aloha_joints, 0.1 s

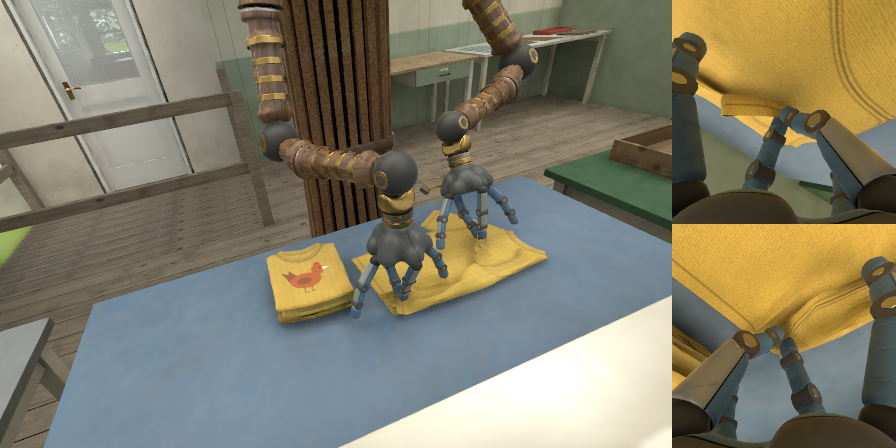R joints 46 13 -65 94 11 -95 15, 598 -159 34, 6 0 -100, 99 9 6, 0, tips 0 -14 183, 116 0 177, 0 5 182, -116 0 177. L joints 74 41 -137 115 -2 -73 73, 500 126 40, 50 0 -87, -87 0 -50, 0, tips 0 6 180, 116 0 177, -3 -8 183, -116 0 177. Torso joints 550. Base. Camera 1093 -437 586, -81 24 -54, 35 93 -11
[1.299, 0.711, -2.389, 2.005, -0.040, -1.272, 1.272, 0.00, 0.000, 0.006, 0.180, 0.116, 0.000, 0.177, -0.003, -0.008, 0.183, -0.116, 0.000, 0.177, 0.802, 0.220, -1.136, 1.632, 0.184, -1.664, 0.267, 0.00, 0.000, -0.014, 0.183, 0.116, 0.000, 0.177, 0.000, 0.005, 0.182, -0.116, 0.000, 0.177, 0.550, 0.000, 0.000, 0.000]

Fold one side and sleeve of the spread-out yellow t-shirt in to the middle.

[1.299, 0.710, -2.389, 2.005, -0.041, -1.273, 1.272, 0.00, 0.000, -0.028, 0.153, 0.116, 0.000, 0.177, 0.000, 0.046, 0.138, -0.116, 0.000, 0.176, 0.826, 0.198, -1.140, 1.657, 0.158, -1.656, 0.248, 0.00, 0.000, 0.010, 0.169, 0.116, 0.000, 0.177, 0.000, -0.022, 0.165, -0.115, 0.000, 0.177, 0.550, 0.000, 0.000, 0.000]
